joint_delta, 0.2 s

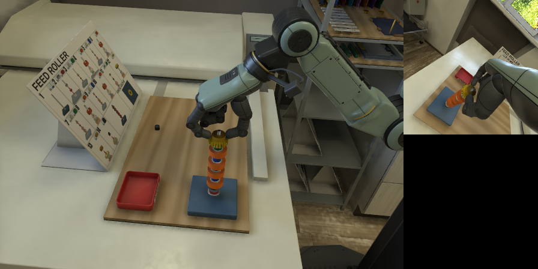R joints 2 8 123 -1 -95 1, 579 1 216, -1 0 -100, 100 -6 -1, 17, tips 21 31 129, 23 79 131, 8 54 76, -14 51 67. Torso joints 830. Base. Camera 660 531 663, -7 -77 -64, -100 6 3

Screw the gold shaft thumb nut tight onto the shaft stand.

R562520472658484307499t500500500i500500500m500500500r500499500 B500500500
